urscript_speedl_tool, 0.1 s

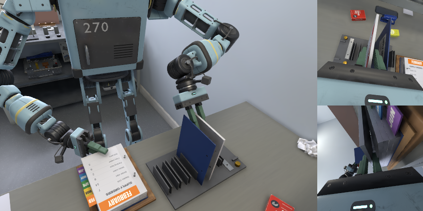R -157 583 468, 92 4 -38, -3 100 5, 14. L 170 454 500, 37 71 -60, -86 0 -52, 22. Base. Camera 1385, 4 61 80, 100 -7 0

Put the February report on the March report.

speedl(in_tool([-0.003, -0.002, -0.193, 0.00, 0.00, 0.00]), a=5) # right
rq_move(223) # right
speedl(in_tool([0.000, 0.000, 0.000, 0.00, 0.00, 0.00]), a=5) # left
rq_move(255) # left
set_base([0.000, 0.000, 0.00])
